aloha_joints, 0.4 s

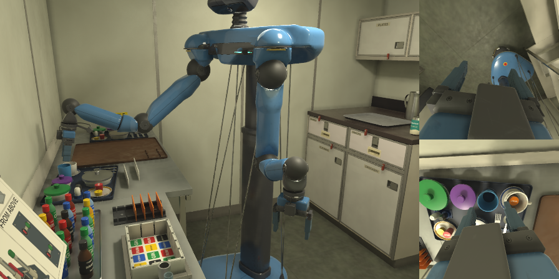R joints 23 43 71 2 -103 -7, 660 -452 1003, 20 -5 -98, -26 -97 0, 65. L joints 55 -8 121 0 -113 -35, 247 453 865, 0 0 -100, 34 -94 0, 94. Torso joints 700. Base. Camera 1083 988 1445, -64 -72 -26, -75 67 -1
[0.960, -0.148, 2.117, 0.000, -1.971, -0.611, 1.00, 0.397, 0.755, 1.241, 0.028, -1.793, -0.126, 0.69, 0.700, 0.000, 0.000, 0.000]

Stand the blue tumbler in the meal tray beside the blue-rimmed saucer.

[0.961, -0.148, 2.117, 0.000, -1.971, -0.611, 1.00, 0.520, 0.462, 1.772, 0.179, -1.902, -0.399, 1.00, 0.700, 0.000, 0.000, 0.000]
